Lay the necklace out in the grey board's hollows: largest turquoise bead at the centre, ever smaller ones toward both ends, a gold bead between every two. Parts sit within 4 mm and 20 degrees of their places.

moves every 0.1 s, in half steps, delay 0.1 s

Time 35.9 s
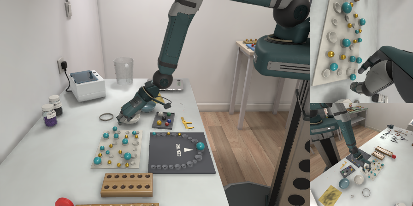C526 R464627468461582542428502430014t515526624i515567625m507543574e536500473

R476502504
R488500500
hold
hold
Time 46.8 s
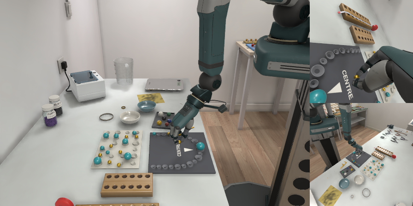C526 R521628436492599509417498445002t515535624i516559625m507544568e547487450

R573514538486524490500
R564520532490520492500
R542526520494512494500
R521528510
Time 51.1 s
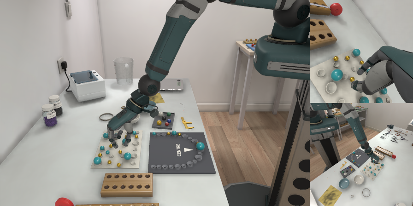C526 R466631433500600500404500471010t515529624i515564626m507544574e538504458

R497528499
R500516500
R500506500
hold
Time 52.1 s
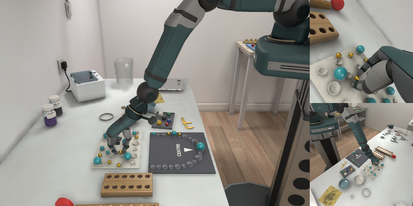C526 R465636432500600500404500471005t515533624i515561626m507544574e537509458

Rt500501499i500497499
Rt501505498i501495498m500500498
R501500502m500500497
R501490502t501507499i501494499m500500497
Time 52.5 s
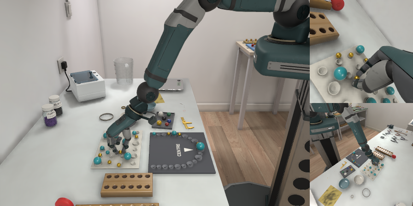C526 R465636432500600500404500471003t515534624i516558626m507544574e537509458

R504480502t500506499m500500497
R520472506
R541468511i501494498m500500497
R564470521
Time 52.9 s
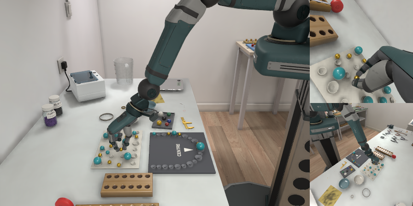C526 R467633433500600500404500471002t515535625i516558626m507544570e538505458

R582480527
R592488528
R595492529
R596496530
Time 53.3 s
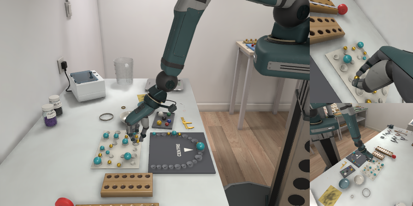C526 R486628439499600500404499471002t515534625i516558626m507544568e542491460

R596498530499502498500
R596500530
R595502531
R595506531
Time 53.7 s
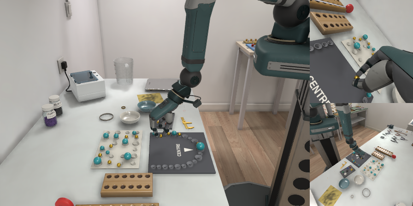C526 R505627445500600500404499472002t515534625i516558626m507544568e543487460

R593510530
R584516526
R569522522500500500500
R545526514
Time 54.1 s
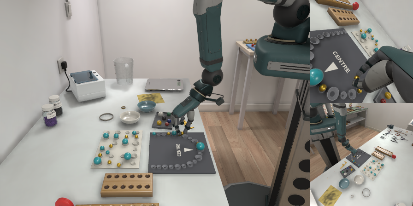C526 R525629452500600500404500473002t515534625i516558626m507544568e542489461

R523528509
R507522503
R501514502
hold
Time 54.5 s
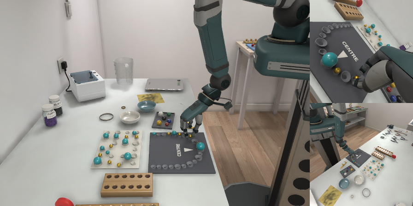C526 R531635454499600500404499473002t515534625i516558626m507544568e540496460

hold
Rt502506498m500500499
hold
Rt501504499i500496499
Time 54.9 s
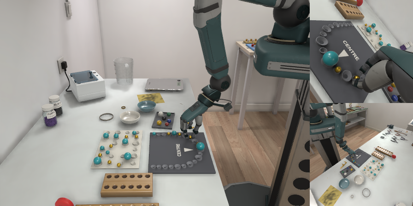C526 R531635454500600500404500473002t515534625i516558626m507544568e539497460

R500500500t500501500i500499500
Rt499499500i500501500m500500501
Rt499497500i500503500
Rt500495500i500505500
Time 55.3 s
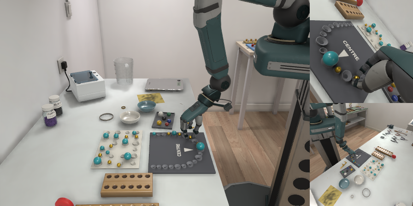C526 R531635454500600500404500473003t516533625i516559626m507544567e540497460

Rt500488500i500512499m500500502
Rt500491500i499510499m500499504
hold
Rt500499500m499500504
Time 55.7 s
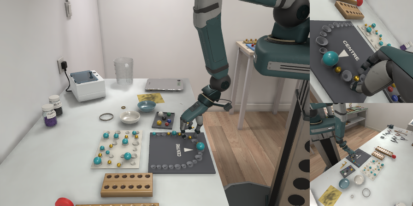C526 R531635454500600500404500473018t515524625i516569625m507544570e540497460

hold
R500498500
R500490500i500499500m500500501
R496480498
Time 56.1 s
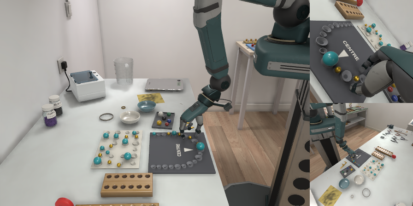C526 R531635454500600500404500473020t515523625i515572625m506544574e540497460

R479468490
R458462480500498500500
R433468467500496500500
R418480458502496499500
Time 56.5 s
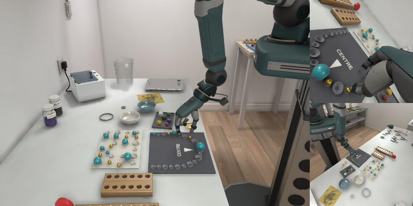C526 R522628449499600500404499471020t515523625i515571625m506543574e544487460

R407486453500496500500
R403490451500496500500
R403492451500496500500
R404494453500496500500
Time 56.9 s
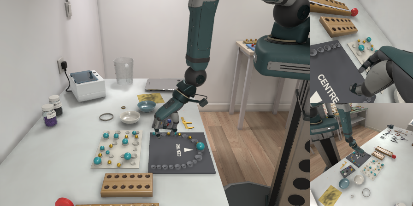C526 R504626440500600500405500468020t515523625i515571625m506543574e545486458

R406496451
R410500454498498501500
R419500460499498503500
R433502467
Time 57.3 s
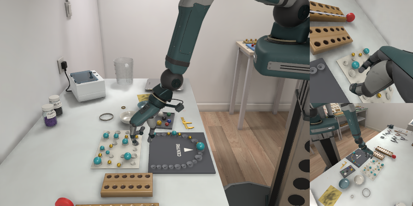C526 R484625430501600500406501467020t515523625i515571625m506543574e543491456

R456502476500498500500
R474502486
R490502495
R497500499
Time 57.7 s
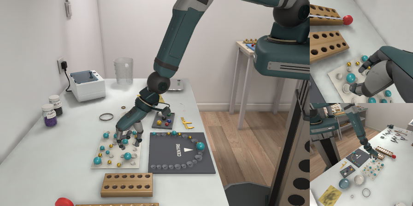C526 R475626425501600500406501465020t515523625i515571625m506543574e542496454

hold
hold
R496504498
R491510497
R490522495
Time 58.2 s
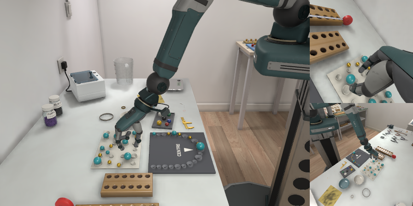C526 R474626425500600500406500465020t515523625i515571625m506543574e541497454

R491534497
R494532499
R497526499
R500518500
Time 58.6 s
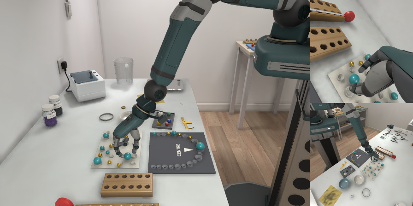C526 R473633424501600500406501465020t515523625i515571625m506543574e540503453

R500508500
R503504501
hold
hold
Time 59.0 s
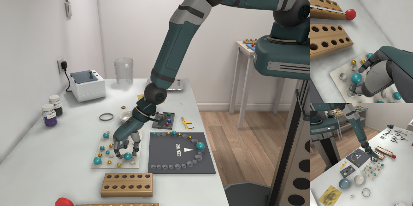C526 R473635424500600500406500465020t515523625i515571625m506543574e539505453

hold
Rt500506500i500496500
hold
Rt500506500i500496500
Rt500505500i500496500
Rt500501500i500499500
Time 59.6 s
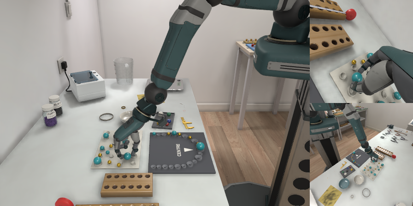C526 R473635424500600500406500465013t515528625i515568625m506543574e539505453

Rt500504498i500496499m500500499
Rt501507497i501493498m500500497
hold
R500494500t500507499m500500497
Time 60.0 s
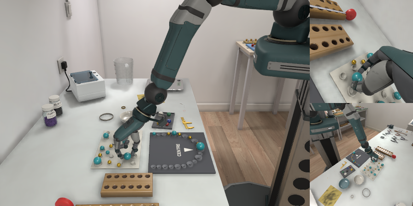C526 R473635424500600500406500465011t515529624i515567625m506544572e539505453

R500486500m500500497
R508474505m500500497
R520462508m500500497
R543462518
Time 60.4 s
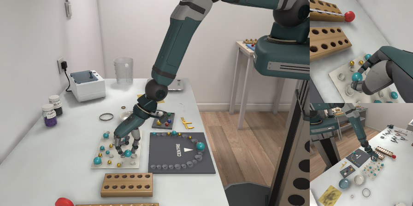C526 R474631425500600500406500465011t515529625i515567625m506544569e540502453

R568470527t501507498i501493499m500500497
R586480532500500500500
R591490534
R592496535m500501498
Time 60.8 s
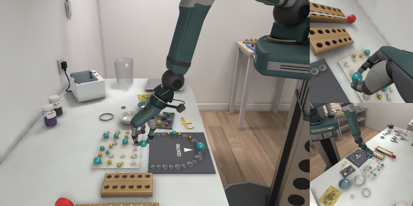C526 R489625431500600500406500466011t515530624i516567626m506544565e544491455

R593498537
R593500537
R592504535
R592508535
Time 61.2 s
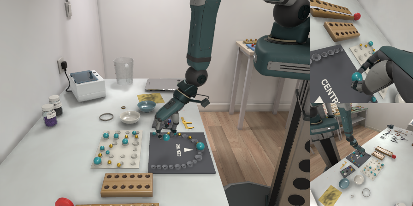C526 R510624439499600500406499466011t515530624i516567626m506545564e546485456

R592510535500502500500
R587514534
R575522530
R552528521
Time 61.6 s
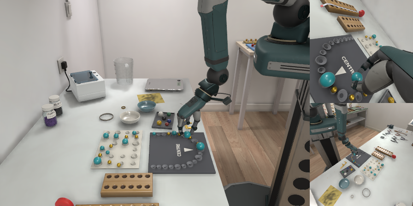C526 R529627446499600500406499466011t515530624i516567626m506545564e545486456

R529530512
R513526506
R504518502
R500508500
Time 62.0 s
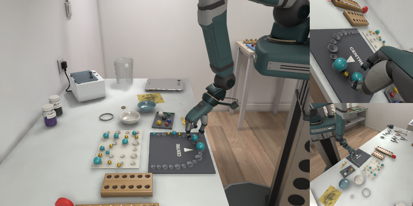C526 R535633449499600500406499466011t515530624i516567626m506545564e542494455

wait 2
Rt500503499i500496499
Rt500501500i500499500
Rt500498500i500502500
Rt500496500i500504500
Rt500497500
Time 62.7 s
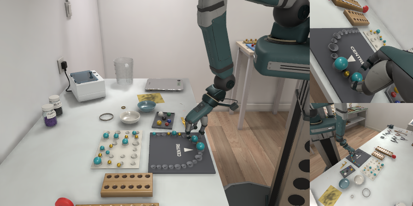C526 R535633449500600500406500466014t515528624i515568626m506545564e542495455

Ri500501500
Rt500498500m500499503
Rm500500506
R500496500m500499507
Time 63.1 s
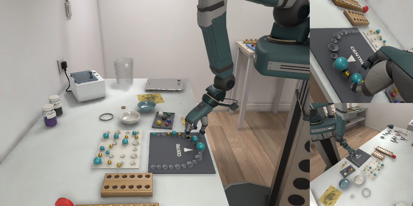C526 R535633449500600500406500466017t515525624i515570626m506544565e542495455

R500486500m500500506
R487476494499502498500m500500502
R466470484m500500502
R441474472496504498500m500500502
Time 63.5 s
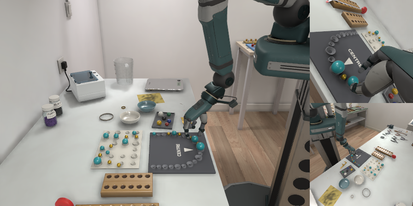C526 R533630448500600499406500467018t515524624i515570626m506544572e543492456

R421482463493506497500
R409488457492508498500m500500502
R404492455492510498500
R404494455491512497500
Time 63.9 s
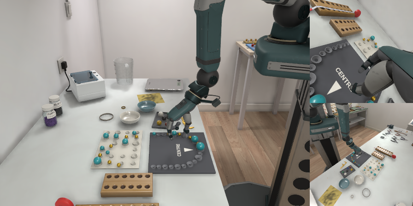C526 R515626439502600495404500472018t515524624i515570626m506543574e546486455

R405496457491512497500
R405498457491512497500
R405502457491512497500
R405504457490512499500
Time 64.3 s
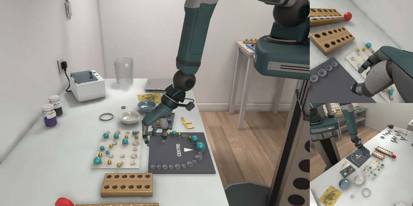C526 R494626429505599488402502481018t515524624i515570626m506543574e545489454

R406506459490510499500
R414506463492510498500
R427508469494506499500
R446510476496504501500
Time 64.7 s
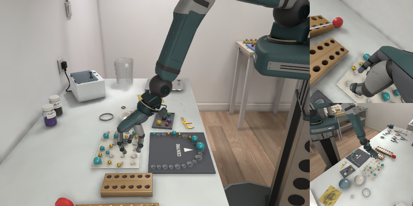C526 R475627420505598481401503489018t515524624i515570626m506543574e542498453

R466508484
R483504492498502501500
R494502499
hold
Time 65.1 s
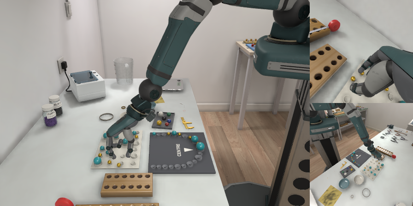C526 R468629416505598480401503490018t515524624i515570626m506543574e540504452

hold
hold
R496504498t500503499i500496499
R491508497t501511497i501488497m500500498
R490520495t500504499i500495499m500500499
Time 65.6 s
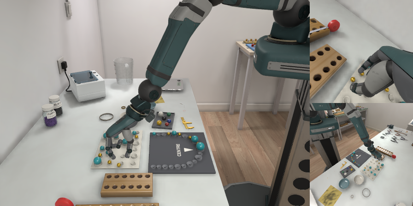C526 R468629416505598480401503490015t515526624i516568625m506543574e540505452

R490528495t501511498i501490498m500500498
R493528497t500496502i499504502m500500501
R500524500t500503500i500497500m499500500
R501516502t499494502i499506502m500500502
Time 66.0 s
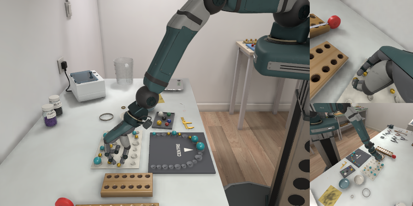C526 R466635415505598480401503490006t516532623i516562625m507543573e539511451

R500508500
Rt500496501
Ri500502500
hold
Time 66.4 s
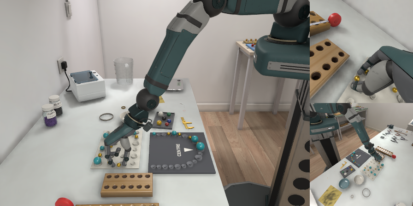C526 R466636415505598480401503490011t515528624i515565626m507543575e539513451

Ri500502500
Rt500506500i500496500
hold
Ri500495500
Rt500505500i500494500
Rt500504500
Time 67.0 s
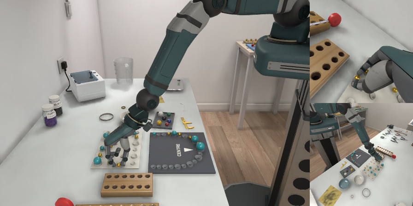C526 R466637415505598480401503490005t515533625i516562626m507543575e539513451

Rt500503500i500498500
Rt500504498i501495498m500500499
Rt500505498i501494498m500500497
R500500500t500506498i501492498
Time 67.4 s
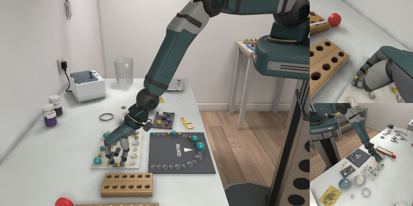C526 R466636415505598480401503490002t515535625i516560626m507543575e539513451

R500492500i501493498m500500497
R502482503m500500497
R512470514504494502500m500500497
R523464528510488505500
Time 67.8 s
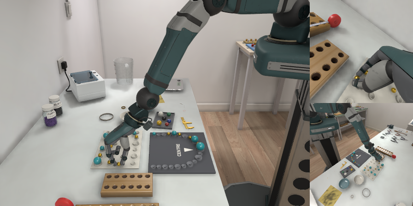C526 R466635415505598480401503490002t515534624i516558626m507544571e539511451

R533470540515482509500i501495499m500500497
R540482546519478511500
R541490545519476511500
R539492541521474510500
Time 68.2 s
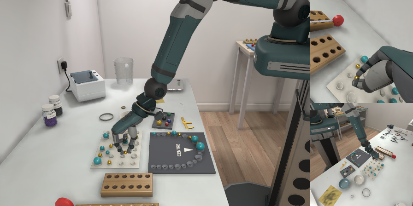C526 R474629425499600492403497475002t515535624i516559626m507544567e541499455

R536494541522474512500
R535496539522474512500
R534498537521476510500
R534500537523476509500
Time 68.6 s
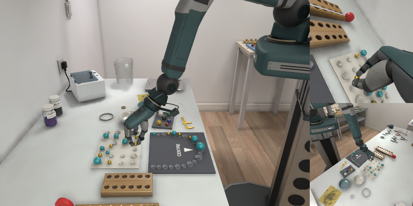C526 R480627433491599505409494458002t515535624i516559626m507544567e541495457

R535500539524476511500
R535500539524476511500
R536502541524476511500
R536504541524476511500
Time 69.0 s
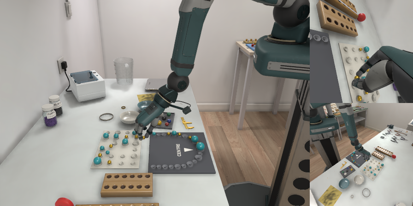C526 R488627442481596520419496441002t515535624i516559626m507544567e542492459

R538506544524478511500t502506499i501494498
R542510549524478511500
R542516549523480509500
R540522546520484508500
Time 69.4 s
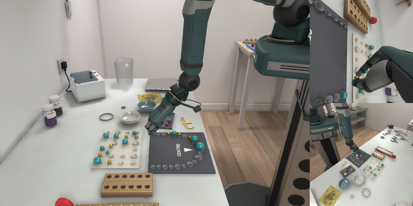C526 R496628452468589532431501428002t516534625i516558626m507544567e541492462

R526528533513490506500
R513530520
R505522508502500499500
R502514503
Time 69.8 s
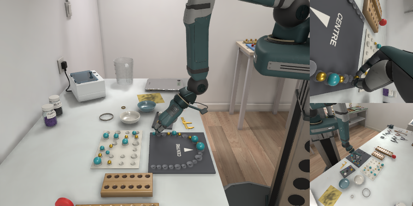C526 R501634460461584538437506423002t516535625i516558626m507544567e538498464

R500506500500500500500
hold
hold
hold
Rt500503499i500497499
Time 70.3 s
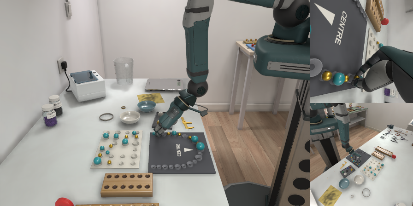C526 R501636460462584539437506423002t516535625i516558626m507544567e538499464

Rt500499500i500499500
Rt500498500i500502500
Rt500496500i500504500
Rt500495500i499506500m500500502
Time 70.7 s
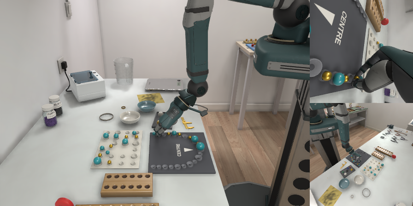C526 R501636460462584538437506423004t516532625i516560626m507544567e538499464

Ri499505500
Rt499499499i499502499m500500502
Rm500500502
Rm500500502
Rm499500502
R500494500m499500502
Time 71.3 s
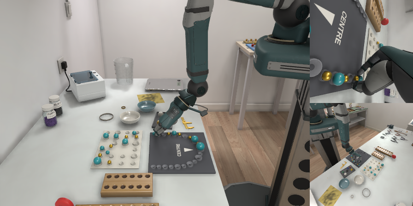C526 R501636460462584538437506423010t515529624i515564625m507544570e538499464

R500486500m500500502
R496476501497504499500m500500502
R491466501492510495500m500500502
R481468500487516492500m500500502
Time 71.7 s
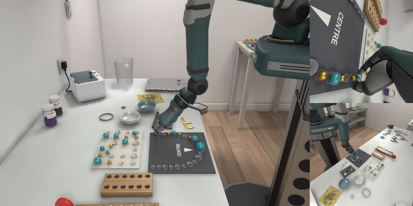C526 R501633460462584538436506424010t515529624i515564625m506543572e539496464

R470476498482522490500
R465486497479526490500
R463492498479528490500
R464496500479528490500
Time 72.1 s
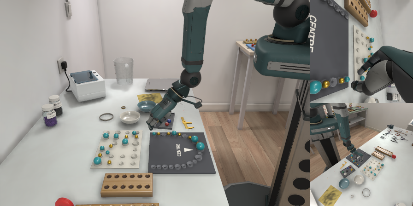C526 R496628459474591532425502434010t515529624i515564625m506543574e541490466

R466498499479528490500
R465500497479528490500
R465502497481528489500
R466504499482526490500
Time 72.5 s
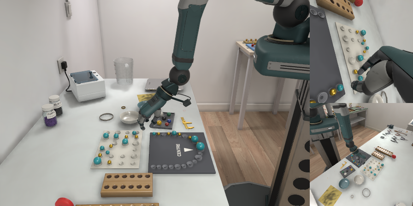C526 R488627458487597522412499452010t515529624i515564625m506543574e540490468

R468504499486522493500
R473504499490518495500
R482504498493512497500
R490504499496506498500
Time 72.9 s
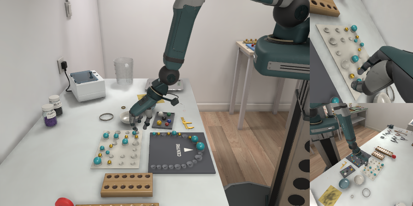C526 R482628457497599512405501468010t515529624i515564625m506543574e539493469

hold
hold
hold
R494506499
